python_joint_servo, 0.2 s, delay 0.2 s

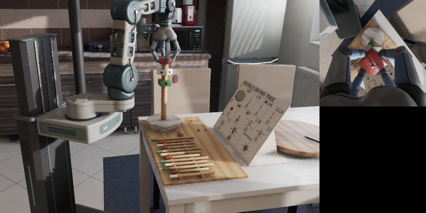R joints -23 -53 2 90 -3 87 47, 274 392 1121, 1 0 -100, 85 53 1, 52, tips 0 -36 156, 35 0 157, 0 35 157, -35 0 157. Torso joints 582. Base. Camera 816 -1087 1439, -34 88 -34, 93 36 1
arm.servo_j([-0.409, -0.919, 0.042, 1.578, -0.054, 1.522, 0.820])
arm.gripper.move(0.052)
arm.move_thumb(0.000, -0.036, 0.156)
arm.move_index(0.035, 0.000, 0.157)
arm.move_middle(0.000, 0.035, 0.157)
arm.move_ring(-0.035, 0.000, 0.157)
torso.move(0.582)
base.move(0.000, 0.000, 0.000)

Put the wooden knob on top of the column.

arm.servo_j([-0.411, -0.926, 0.041, 1.577, -0.026, 1.524, 0.801])
arm.gripper.move(0.068)
arm.move_thumb(0.000, -0.044, 0.157)
arm.move_index(0.043, 0.000, 0.158)
arm.move_middle(0.000, 0.043, 0.158)
arm.move_ring(-0.044, 0.000, 0.158)
